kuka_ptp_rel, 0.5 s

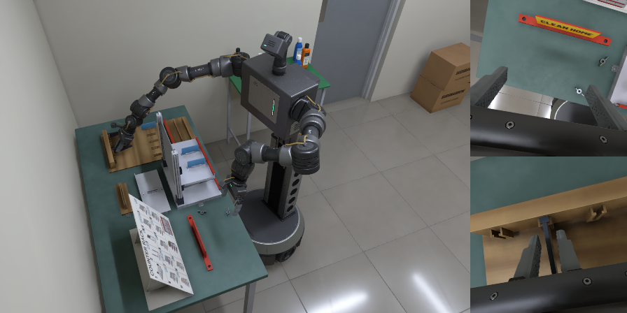R joints 78 37 -123 48 -23 -3 -52, 732 -518 903, 56 -15 -81, -26 -97 0, 24. L joints 112 41 -117 115 -66 -7 -31, 545 289 1108, 31 0 -95, -22 -97 -7, 110. Torso joints 861. Base. Camera 1158 1082 2428, -44 -55 -72, -80 60 3

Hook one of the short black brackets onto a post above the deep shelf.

R: PTP_REL {A1 -1.03, A2 -0.74, A3 0.09, A4 -1.76, A5 0.53, A6 0.78, A7 -0.13}
R: GRIP(0.0)
L: PTP_REL {A1 -0.03, A2 -0.05, A3 0.00, A4 -0.12, A5 0.02, A6 0.04, A7 -0.06}
